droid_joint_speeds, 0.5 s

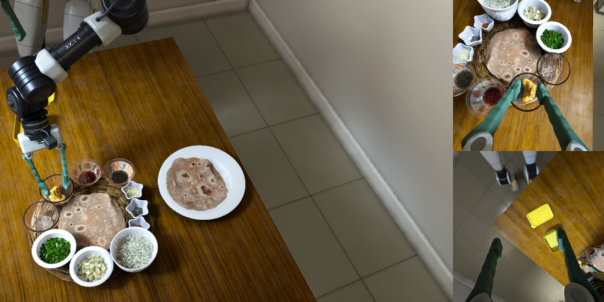R joints 118 -5 -103 111 -75 1 -155, 353 32 247, 0 0 -100, 0 100 0, 124. L joints 85 24 -88 65 -60 -48 -19, 689 311 65, 41 32 -85, 62 -78 0, 36. Torso joints 516. Camera 1305 736 1202, -60 -1 -80, -19 97 13

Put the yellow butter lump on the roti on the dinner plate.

[0.00, 0.00, 0.00, 0.00, 0.00, 0.00, 0.00, 0.00, -0.02, -0.03, -0.04, -0.09, 0.11, 0.03, -0.08, 0.74, 0.000]
